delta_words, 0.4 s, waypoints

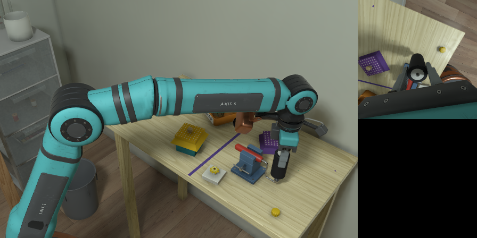R 297 771 786, 0 100 0, -18 0 -98, 43. Camera 902, 0 62 78, 100 1 0

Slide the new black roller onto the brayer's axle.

R down 25 tipaway 0 close 8
